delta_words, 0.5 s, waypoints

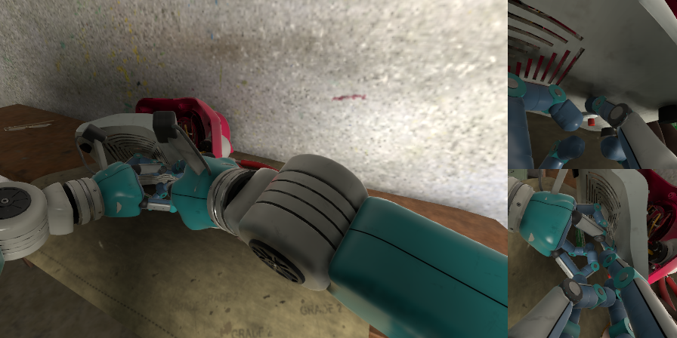R -100 193 277, -63 34 70, 77 37 52, 0, tips 0 18 108, 18 0 130, 0 27 132, -17 0 131. L -137 238 367, 66 18 73, 36 -93 -10, 6, tips 0 0 123, 19 0 91, 0 -19 91, -19 0 91. Head 26 31. Camera 327, 0 52 85, 100 0 0

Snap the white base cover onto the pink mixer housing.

R right 2 up 2 away 15 tipaway 0t500501499i500500500m500497500r499500500 L right 0 open 1t500501500i500500500m500500501r500500500
